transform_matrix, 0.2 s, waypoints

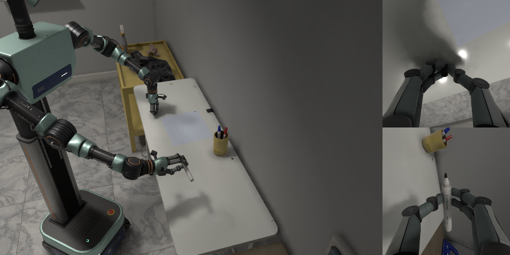R 744 33 1041, 57 75 -34, 33 17 93, 10, tips 0 -13 145, 12 15 146, -12 15 146. L 292 522 860, 0 0 -100, 26 -97 0, 5, tips 0 11 145, 12 -10 146, -12 -11 147. Camera 1213 -850 2046, -34 70 -62, 90 44 0
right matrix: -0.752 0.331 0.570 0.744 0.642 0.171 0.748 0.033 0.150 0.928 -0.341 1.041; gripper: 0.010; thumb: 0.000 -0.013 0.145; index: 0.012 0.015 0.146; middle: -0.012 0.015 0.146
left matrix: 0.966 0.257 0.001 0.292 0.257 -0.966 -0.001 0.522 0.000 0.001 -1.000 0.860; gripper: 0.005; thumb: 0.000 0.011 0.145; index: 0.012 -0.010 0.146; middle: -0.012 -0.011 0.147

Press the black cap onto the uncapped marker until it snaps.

right matrix: -0.752 0.331 0.570 0.744 0.642 0.172 0.748 0.033 0.150 0.928 -0.341 1.041; gripper: 0.000; thumb: 0.000 0.010 0.133; index: 0.012 -0.005 0.138; middle: -0.012 -0.005 0.138
left matrix: 0.965 0.262 0.001 0.294 0.262 -0.965 -0.005 0.520 0.000 0.006 -1.000 0.884; gripper: 0.000; thumb: 0.000 0.003 0.142; index: 0.012 -0.005 0.144; middle: -0.012 -0.004 0.144
